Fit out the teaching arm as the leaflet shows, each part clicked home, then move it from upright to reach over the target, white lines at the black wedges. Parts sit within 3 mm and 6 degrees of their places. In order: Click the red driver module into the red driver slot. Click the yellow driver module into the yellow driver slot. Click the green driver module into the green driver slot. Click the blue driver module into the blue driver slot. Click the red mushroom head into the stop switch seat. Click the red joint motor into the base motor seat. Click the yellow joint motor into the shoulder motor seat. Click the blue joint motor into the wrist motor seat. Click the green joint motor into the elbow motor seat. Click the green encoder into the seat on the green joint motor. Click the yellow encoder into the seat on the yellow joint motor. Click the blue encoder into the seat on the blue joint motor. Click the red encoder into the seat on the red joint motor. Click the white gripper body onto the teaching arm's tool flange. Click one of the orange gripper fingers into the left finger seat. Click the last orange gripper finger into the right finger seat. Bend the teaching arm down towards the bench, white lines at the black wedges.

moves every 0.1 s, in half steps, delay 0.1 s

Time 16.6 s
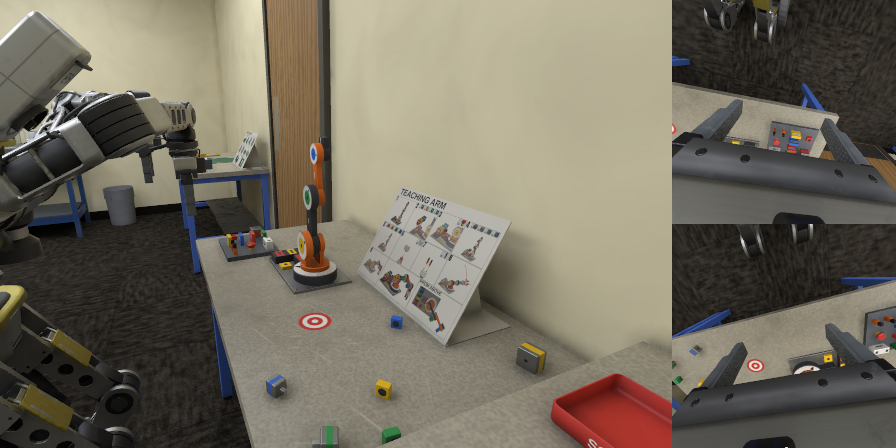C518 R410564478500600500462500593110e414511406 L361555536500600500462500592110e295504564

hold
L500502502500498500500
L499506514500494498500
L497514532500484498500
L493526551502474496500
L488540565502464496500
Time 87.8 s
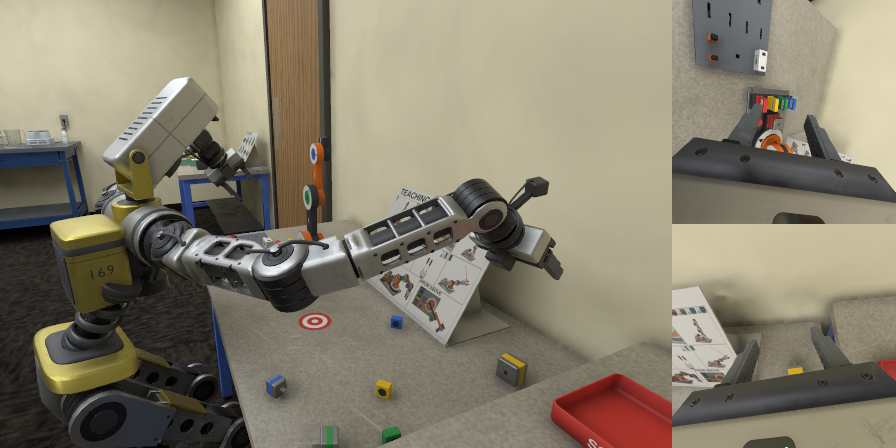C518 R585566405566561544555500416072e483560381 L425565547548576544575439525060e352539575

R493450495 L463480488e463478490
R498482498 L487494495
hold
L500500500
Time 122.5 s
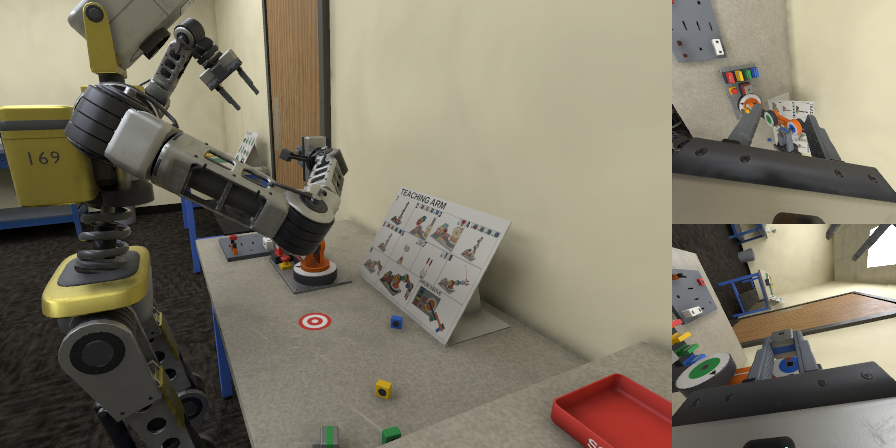C518 R476536516461500592500400500027e485548396 L438501541559577525579439499060e359501562

R508498503
R509500505
R511500505
R511500505
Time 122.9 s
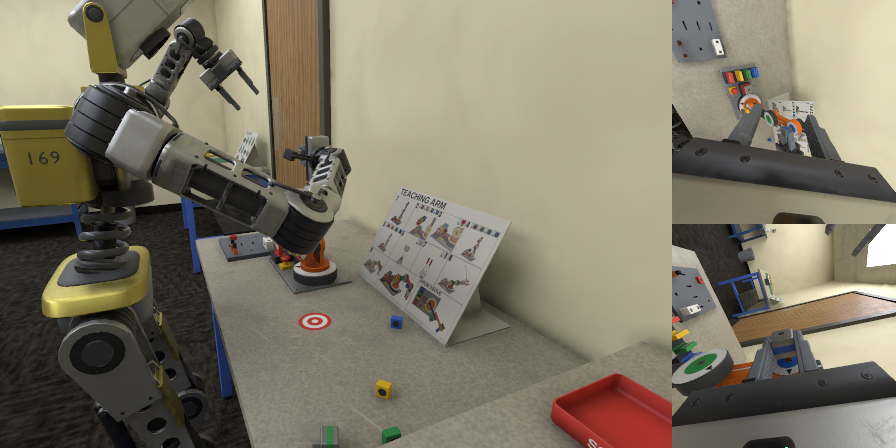C518 R478536517460500592500400500027e485548397 L438501541559577526579439499060e359501562

R513500507
R511500505
R508500503500502500500
R508500503
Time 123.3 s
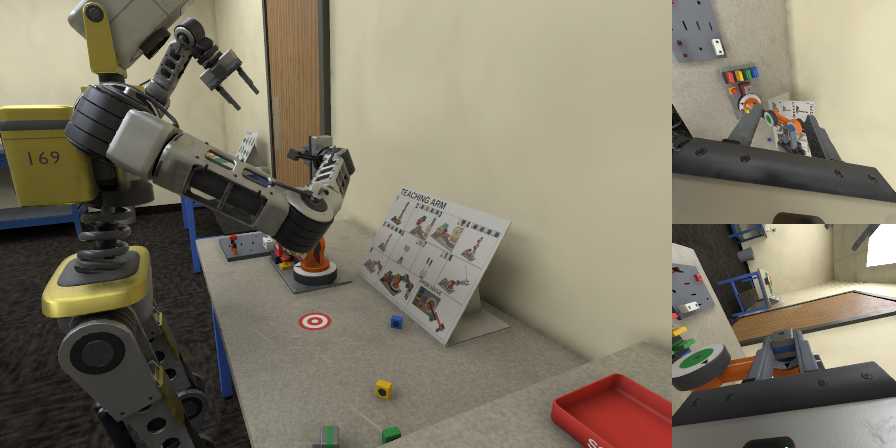C518 R480536518460500592500400500027e485548398 L438501541559577525579439499060e359501562

R512500503502504500500
R517500504
R520500504500506500500
R525500506500508500500
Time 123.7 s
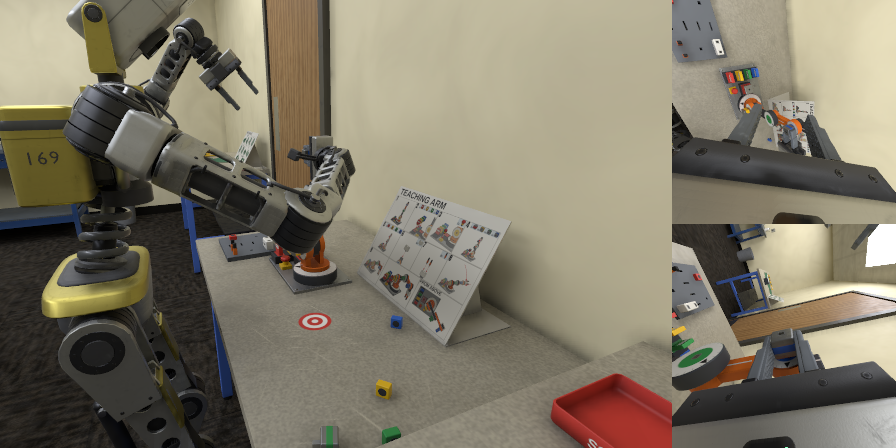C518 R480536518460500592500400499027e485548399 L437501541559577526579439499060e359501562

R531500505
R533500505502510500500
R535500505
hold
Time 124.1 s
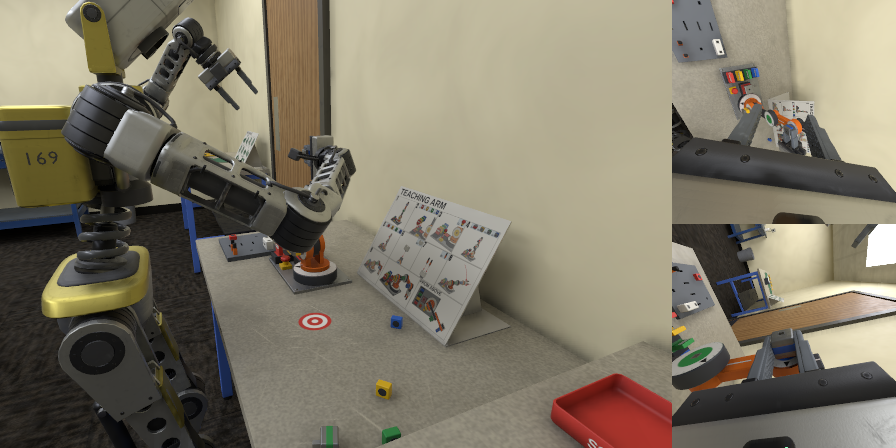C518 R480536518461500592500400500027e485548399 L437500541559576526579439499060e359501562

hold
R514500503500504500500
R496500500500500500500
R492502499500498500500
hold
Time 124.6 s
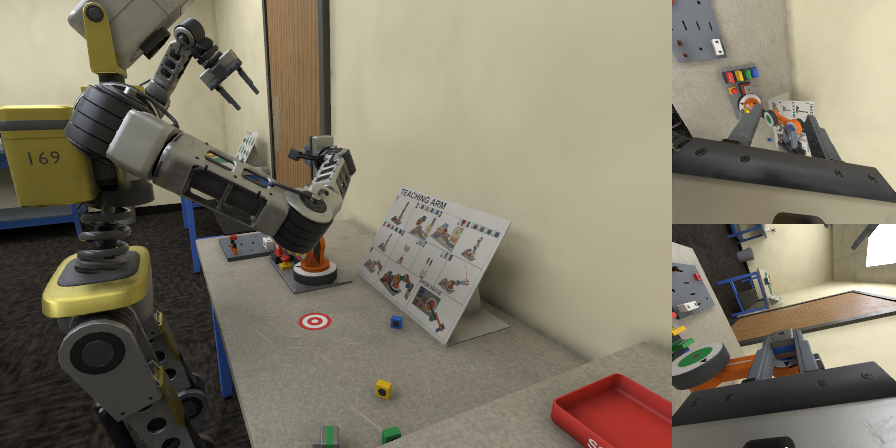C518 R480536518460500592500400500027e485548398 L438501541559577525579439499060e359501563

hold
hold
R500500500500500500500
hold
hold
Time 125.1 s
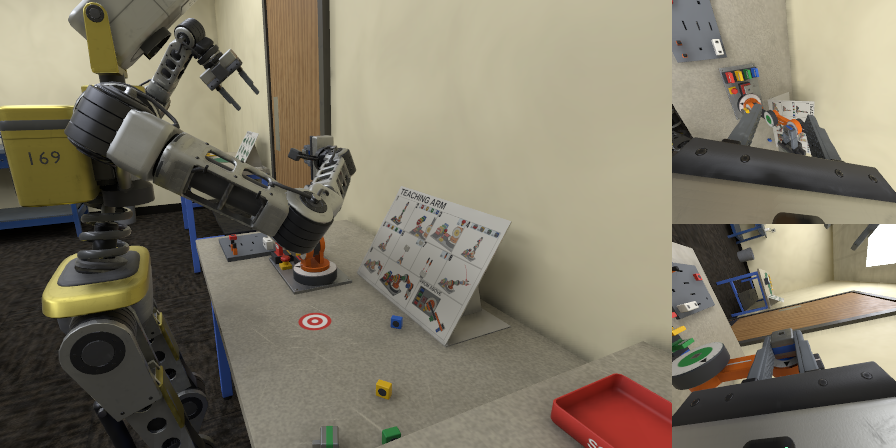C518 R480536518460500592500400500027e485548398 L438501541559577525579439499060e359501562

hold
R498500500500500500538
hold
hold
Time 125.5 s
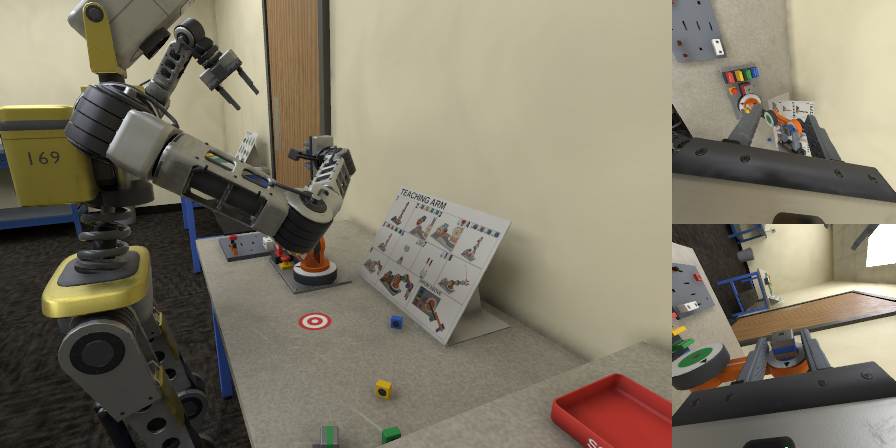C518 R480535518460500592500400500065e485548398 L438501541559577525579439499060e359501562

hold
R500500498
R480506482494498505500
R458514460487498511500
R459530434471502527500
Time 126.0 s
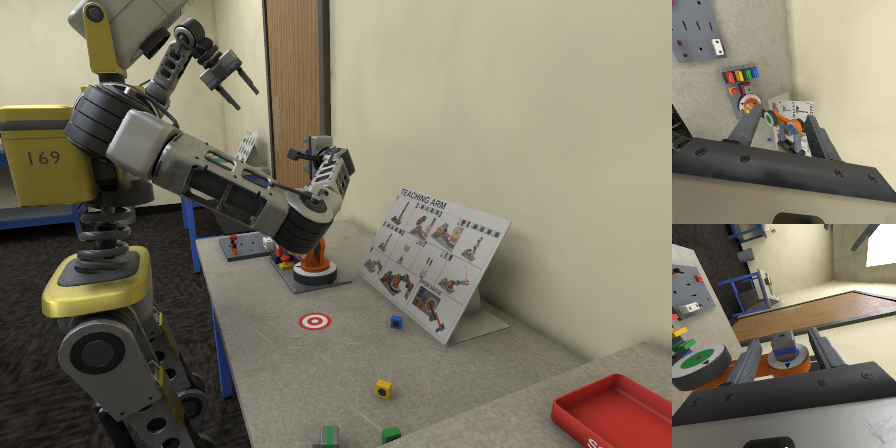C518 R477537515460502591502400503065e486548393 L438501541559577525579439499060e359501562

R473544412454504541500
R486552401447508549500
R490554398445512552500e513428404
R494556398445516550500e505424411
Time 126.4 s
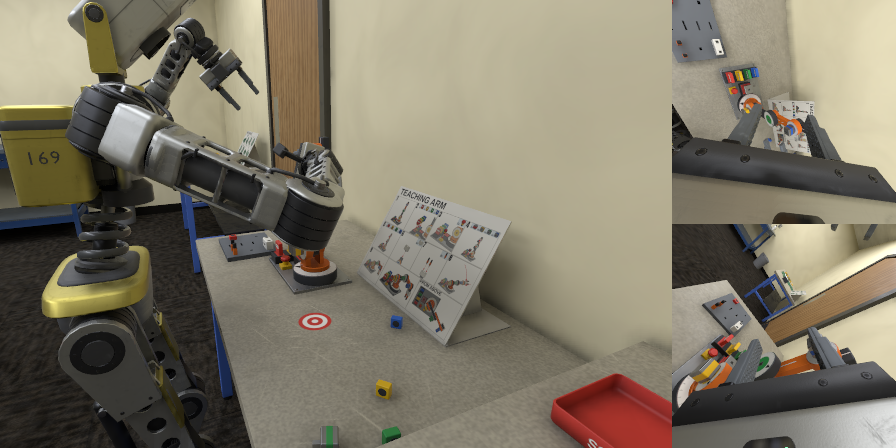C518 R472546497461519590533412533065e490535373 L438501541559577525579439499060e359501562

R498554398444518548500e496428418
R502556397444522548500e489434425
R506556397444526548500
R512556396446530546500
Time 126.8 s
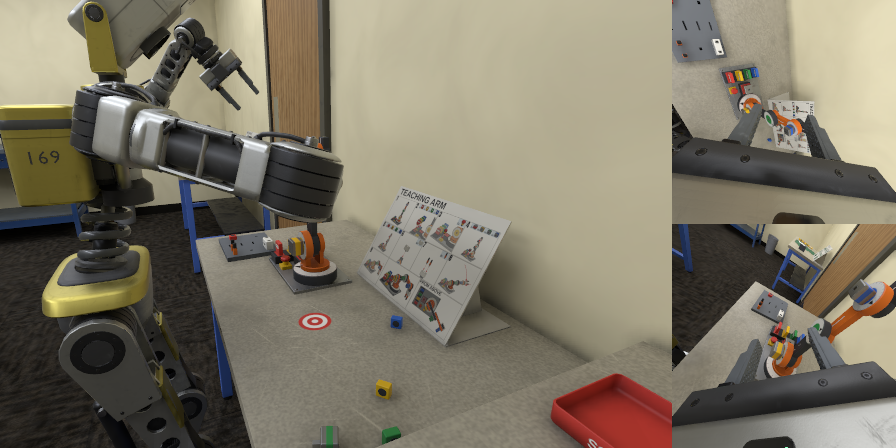C518 R471558475464541583566448554065e488521356 L438501541559577525579439499060e359501562

R516554396448534541500
R518556396448538539500
R520556398448540539500
R524556397449542537500
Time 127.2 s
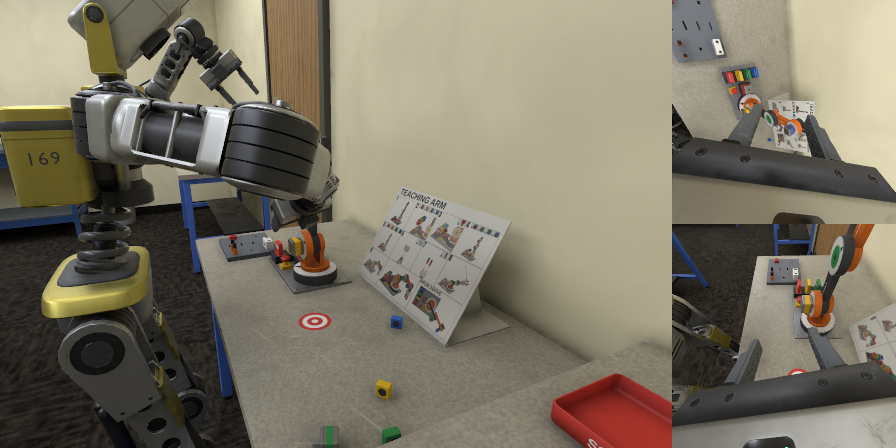C518 R474569452468561573589493544065e480514343 L438501541559577525579439499060e359501563

R526554397449546533500e466478457
R526554395451550531500e466484461
R526554395453552529500e464492463
R528554395454554525500e460502464
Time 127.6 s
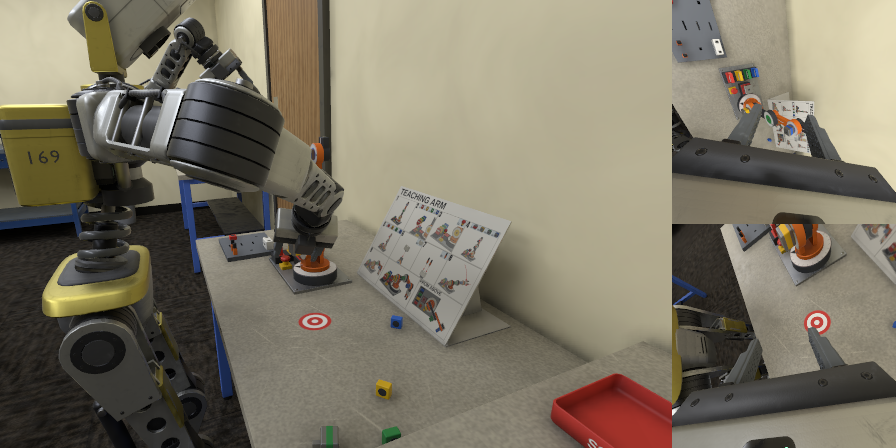C518 R479581430474577559596527507065e472511334 L438501541559577525579439499060e359501562

R528554395454558523500e458506466
R526554395456560520500
R526552395457562516500
R526552395459562512500
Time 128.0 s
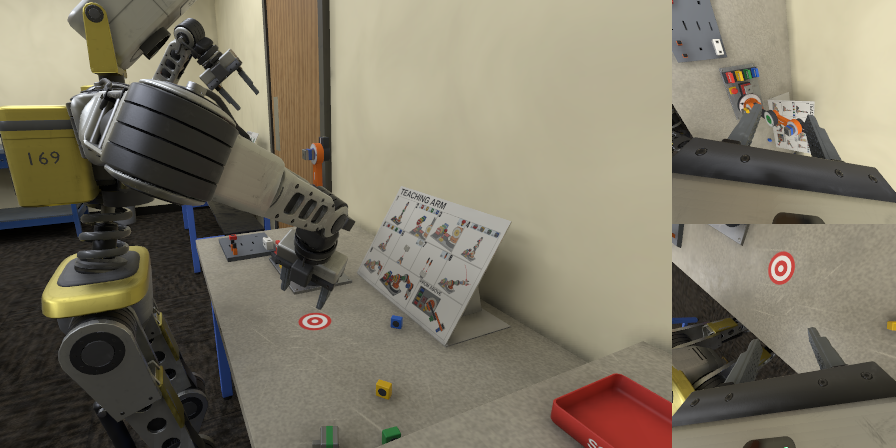C518 R485592408482589541583537457065e463512327 L438501541559577525579439499060e359501563

R526552395461564510500
R526550395463566508500
R526550395464568504500
R524550397466568499500
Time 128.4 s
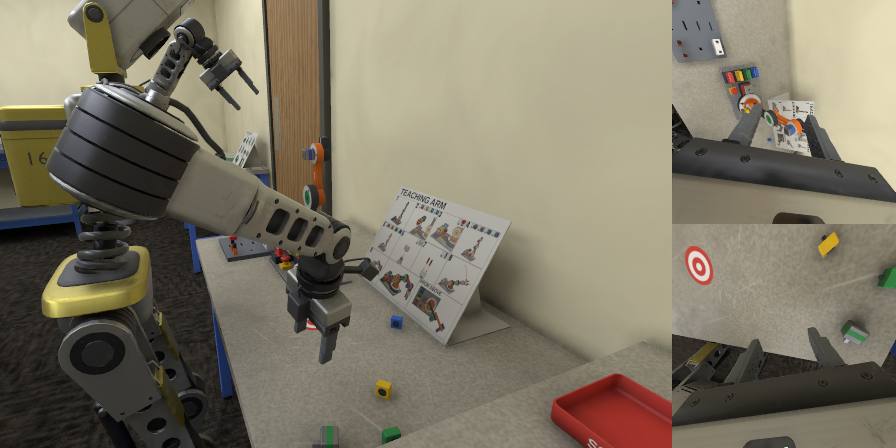C518 R490603385491597521548523416065e458513324 L438501541559577525579439499060e359501563

R524552399467568495500
R520554418475556494500
R514554440483540494500
R507536467490520497500
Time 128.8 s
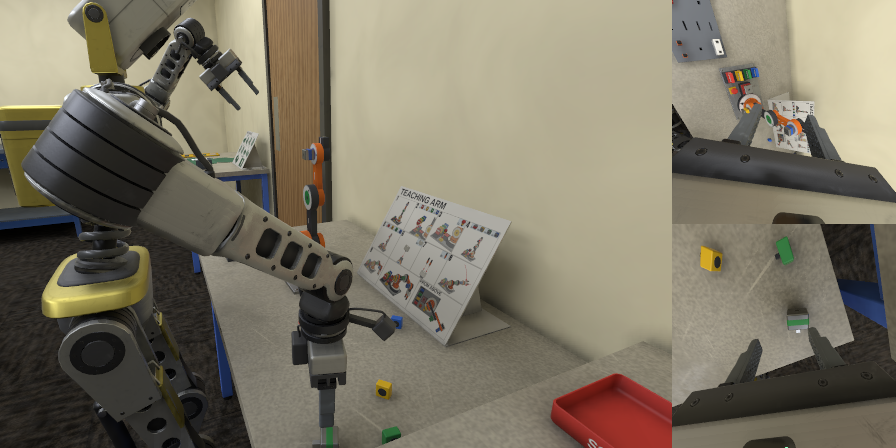C518 R495615366499600503506503400065e458514324 L438501541559577525579439499060e359501562

R503514490496506498500
hold
hold
R500498500
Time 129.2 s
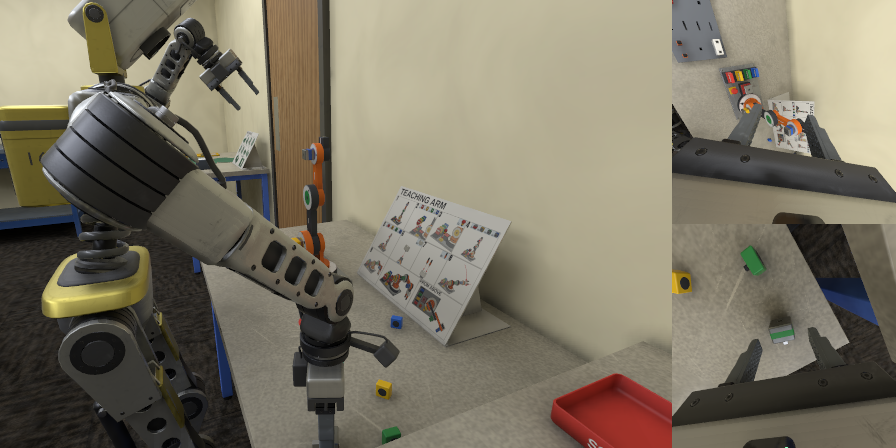C518 R495618363500600500501500400065e459515324 L438501541559577525579439499060e359501563

hold
R500506500
R502522502
R504534504e522512516
R504536502500498500500e520520516
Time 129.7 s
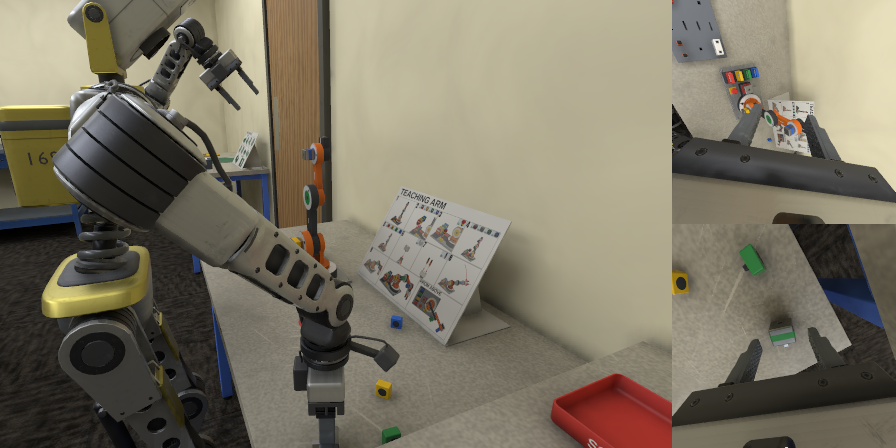C518 R496622364500600500501500400065e462516326 L438501541559577525579439499060e359501563

R502532500
R500526500
R500518500
R500510500
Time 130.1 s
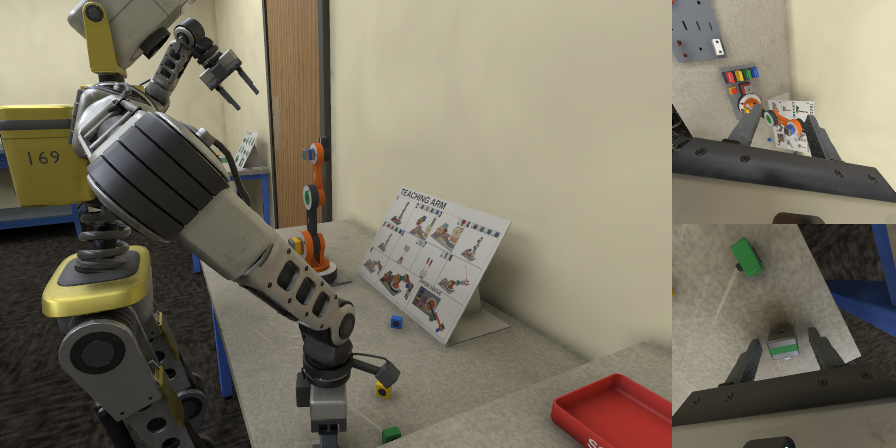C518 R496628364500600500502500400065e464518328 L438501541559577525579439499060e359501562

hold
hold
R498500500500500500460
R500500500500500500460
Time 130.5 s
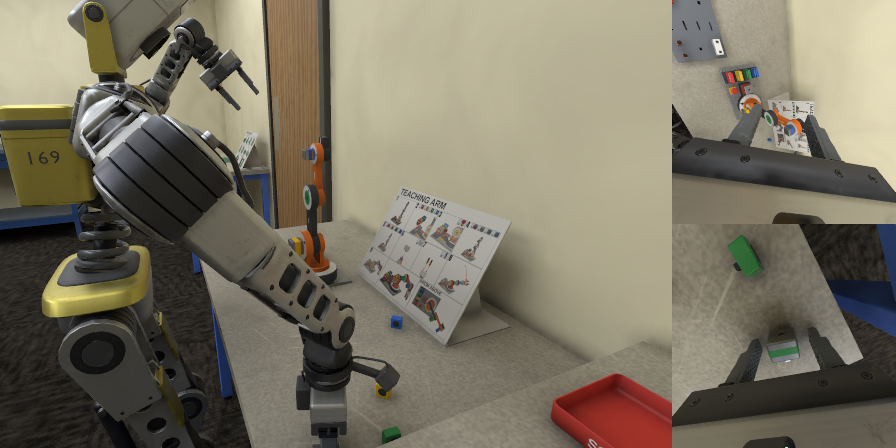C518 R496628364500600500502500400047e465519328 L438501541559577525579439499060e359501562

R500500500500500500460
R500500500500500500490
R500500500500500500490
R500500500500500500490
R500498502
R497482510502506502500
R494462525506512503500
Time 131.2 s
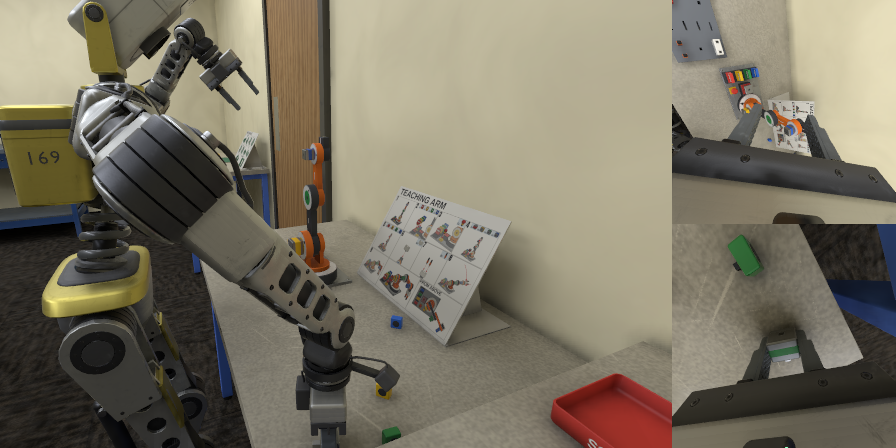C518 R496628364500600501501501400034e464518328 L438501541559577525579439499060e359501562

R489452555513528509500
R483452588521546514500
R476456607526556520500
R475458613526558524500
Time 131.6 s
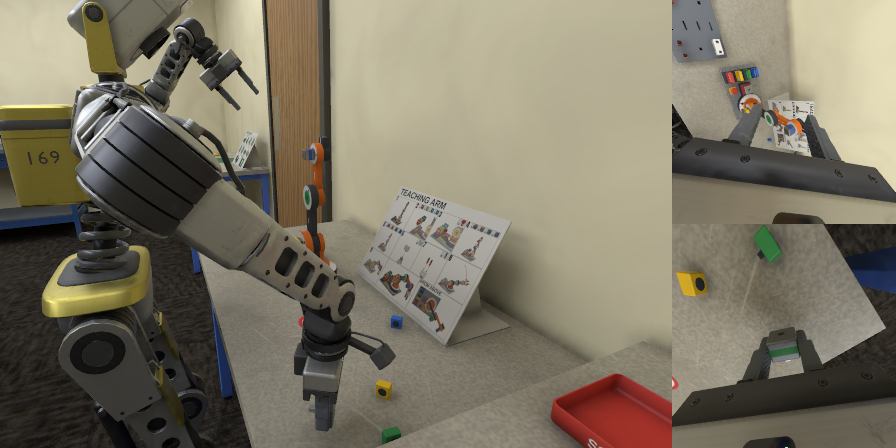C518 R493618378494599513475511404034e463517327 L438501541559577525579439499060e359501562

R475458615525558528500
R475460615525556530500
R475460613523556534500e530500523
R475458613522554538500e533506529
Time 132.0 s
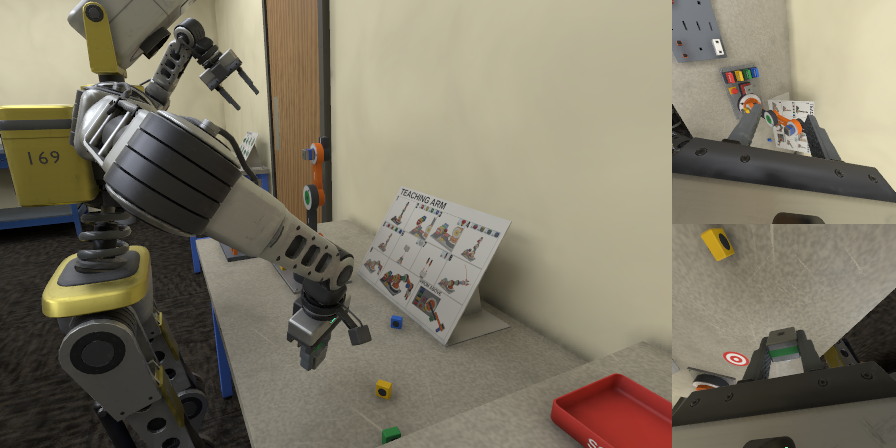C518 R487609403484592536435518426034e469518332 L438501541559577526579439499060e359501562

R477456613520552540500e533508531
R475458611518550542500
R477456613516548545500
R475458613517546549500
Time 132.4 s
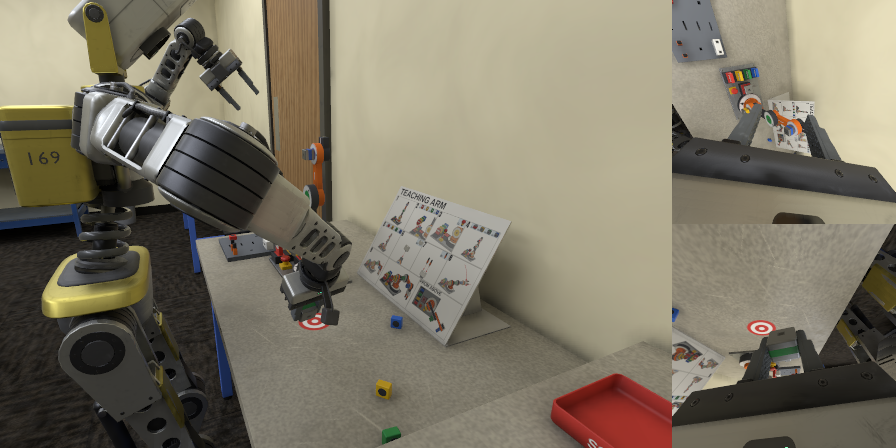C518 R482600427476579556409502458034e476520339 L438501541559577526579439499060e359501562

R477458611515544551500
R477456609513540553500
R477454611513538555500
R477454611514536557500
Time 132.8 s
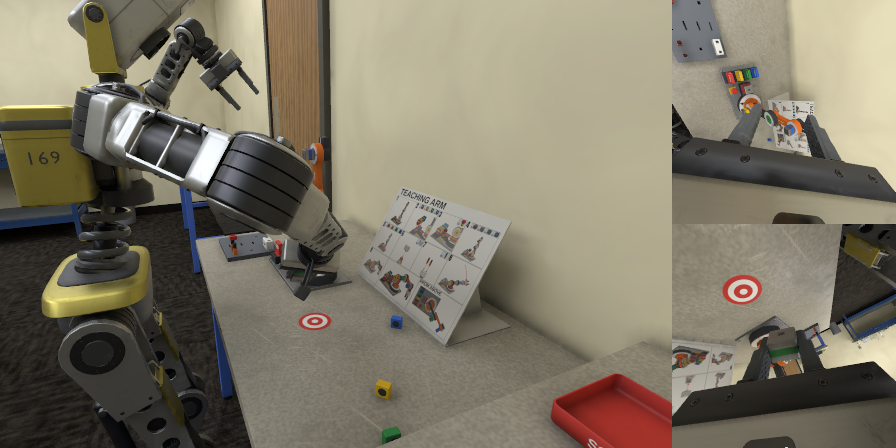C518 R477591451468562572406468487034e483526350 L438501541559577526579439499060e359501562

R477456609512532559500
R477456609510528561500
R479454609510524563500
R479454609510522563500
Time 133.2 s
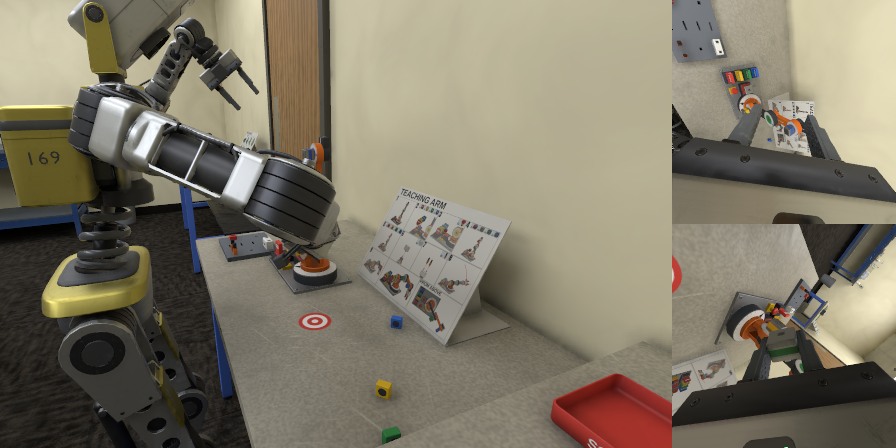C518 R472581475463540584429430502034e487535364 L438501541559577526579439499060e359501562

R479454609508518565500
R481454608508514565500
R484456604508512565500
R488458600508508562500
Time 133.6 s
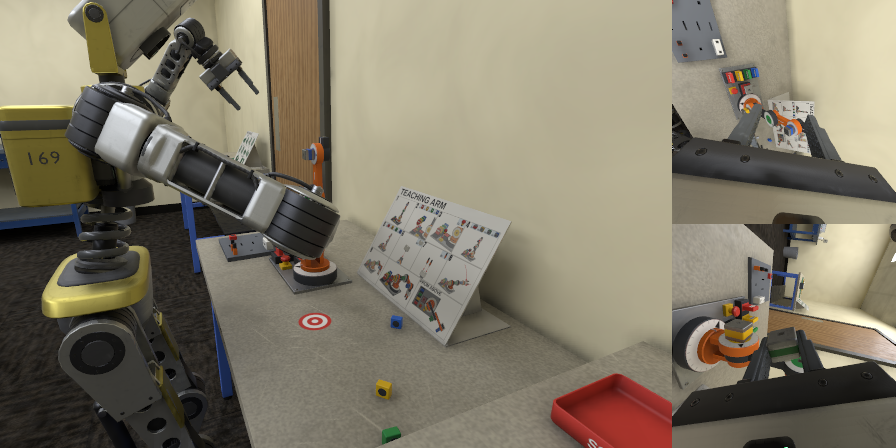C518 R467571498460515590471404503034e486546381 L438501541559577526579439499060e359501562

R504468580507504546500
R519480554505502526500e495508555
R521492528501502510500
hold
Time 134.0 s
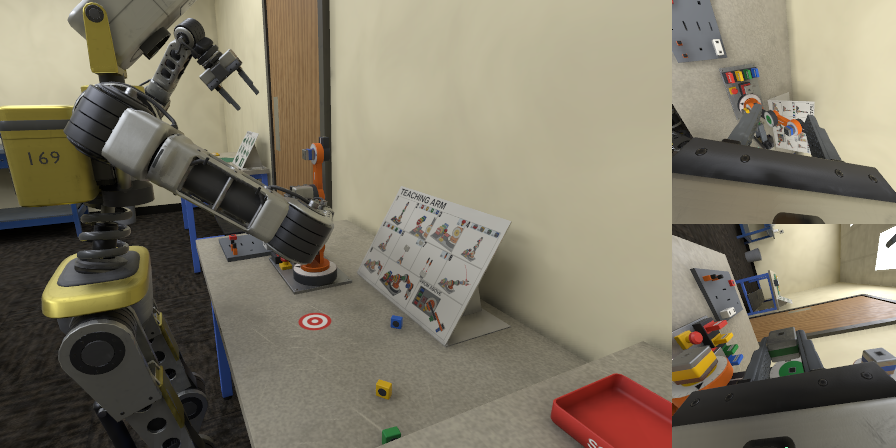C518 R469566513460500592500400500034e485549393 L438501541559577526579439499060e359501562

hold
R500500498502500500500
hold
hold
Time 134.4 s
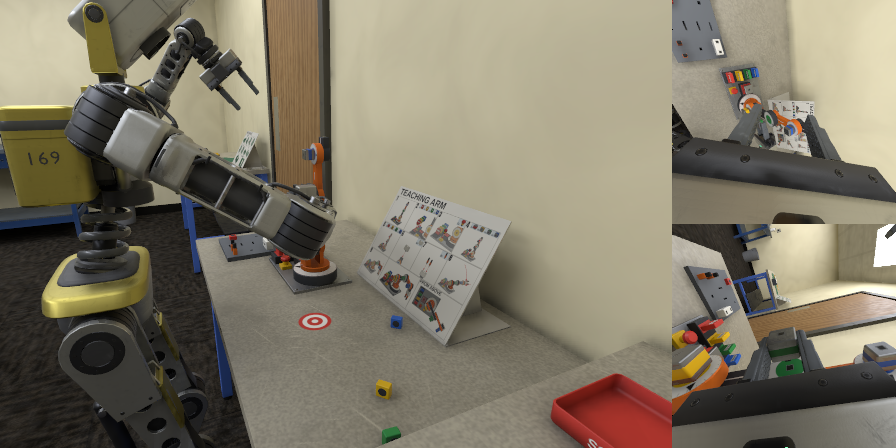C518 R469566514461500592500400500034e485550393 L438501541559577525579439499060e359501562

hold
R504500502
R508502503
R511500505
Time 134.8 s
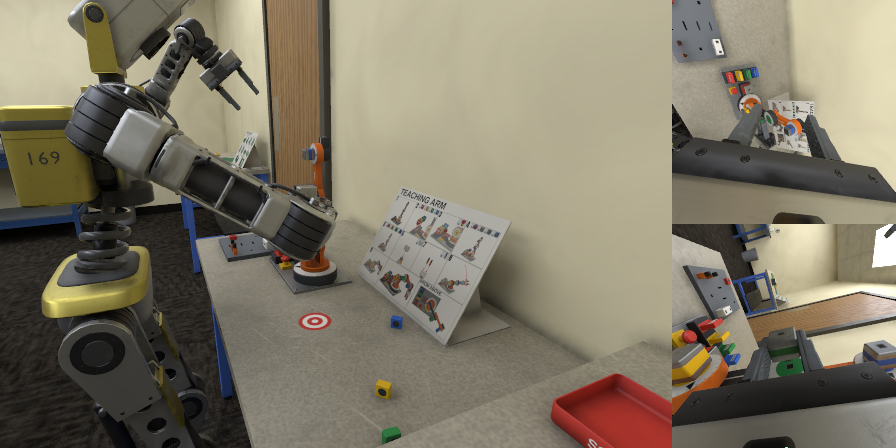C518 R470566514461500592500400500034e485550394 L438501541559577525579439499060e359501562

R511500505
R511500505
R511500505
R513498505
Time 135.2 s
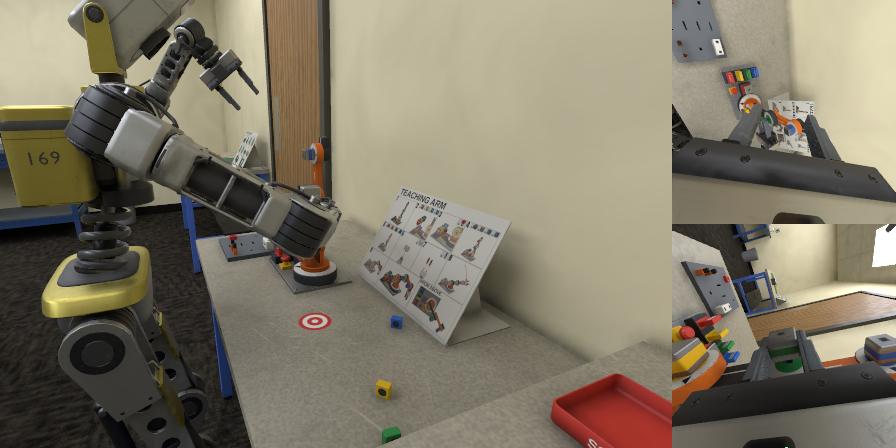C518 R472566515461500592500400500034e485549395 L438501541559577525579439499060e359501562

R512498503
R513500505
R513502505
R510502503500502500500
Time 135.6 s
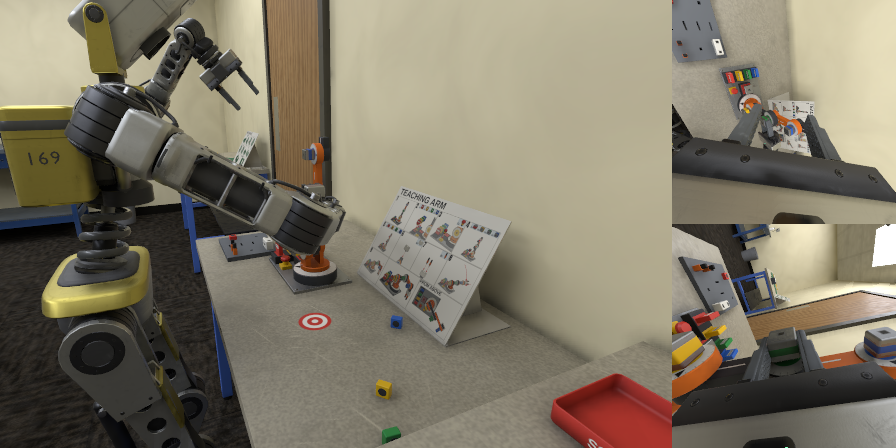C518 R475566516461500592500400500034e485549396 L438501541559577525579439499060e359501563

R510502503
R514502503500504500500
R518502502
R522502504498506500500
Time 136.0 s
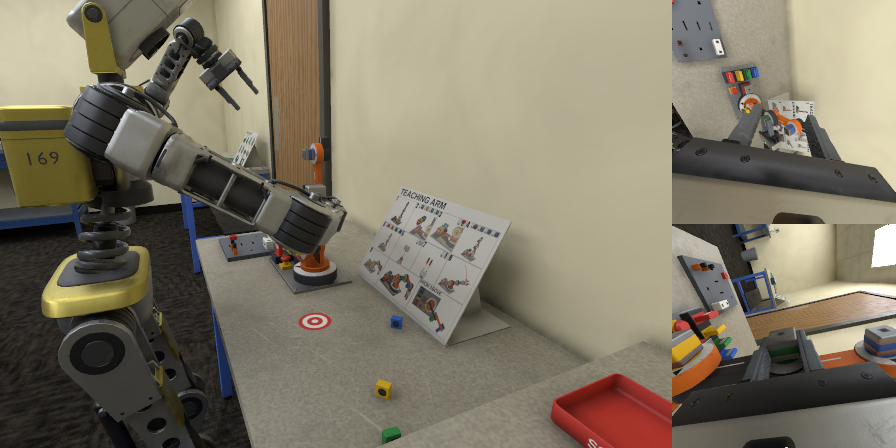C518 R475566516460499592500400499034e485549397 L437501541559577526579439499060e359501562

R528502503498508498500
R533502505
R537502504498510498500
hold
